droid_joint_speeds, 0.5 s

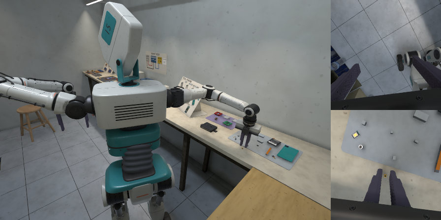R joints 78 63 106 99 105 88 -102, -88 -672 831, 8 -14 -99, -88 -48 0, 18. L joints -5 112 4 138 104 -73 48, 288 327 914, 0 0 -100, 0 -100 0, 128. Torso joints 318. Base. Camera -705 82 1446, 86 -30 -42, -32 -95 2

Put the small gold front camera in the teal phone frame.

[0.18, 0.27, 0.04, 0.30, 0.46, 0.31, -0.78, 0.79, 0.00, 0.00, 0.00, 0.00, 0.00, 0.00, 0.00, 0.00, 0.000, 0.000, 0.000, 0.000]
